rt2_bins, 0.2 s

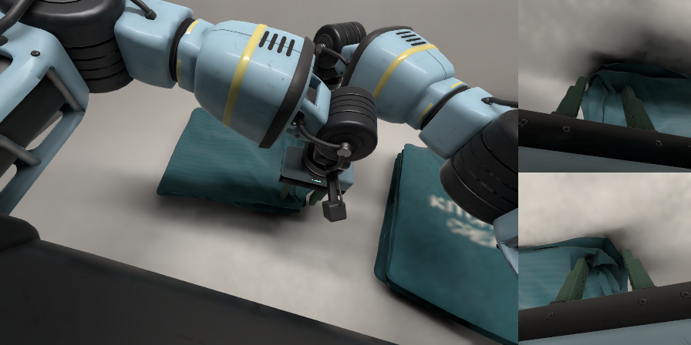R 652 17 834, 2 16 -99, 10 -98 -16, 50. L 444 -5 835, 4 15 -99, -7 99 14, 50. Base. Head 14 54. Camera 206 18 1232, 56 14 -81, 25 -97 0

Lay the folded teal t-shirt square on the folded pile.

0 128 128 124 128 128 128 140 128 128 124 128 128 128 139 128 128 128 128 128
